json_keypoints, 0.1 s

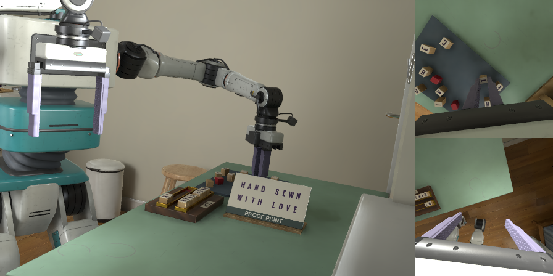R 417 -141 227, 0 0 -100, 0 -100 0, 128. L 392 503 37, 0 0 -100, 96 -27 0, 21. Base. Camera 1331 -632 418, -71 68 -17, 68 73 11
{"right": {"points": [417.4, -140.6, 347.2, 417.3, -66.6, 227.2, 417.2, -214.6, 227.2]}, "left": {"points": [391.8, 503.6, 157.4, 411.7, 498.0, 37.5, 372.4, 508.8, 37.4]}, "base": [0.0, 0.0, 0.000]}

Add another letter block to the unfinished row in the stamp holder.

{"right": {"points": [417.2, -141.0, 347.2, 417.1, -67.0, 227.2, 417.0, -215.0, 227.2]}, "left": {"points": [391.9, 503.4, 178.4, 401.7, 500.7, 58.5, 382.4, 506.0, 58.4]}}
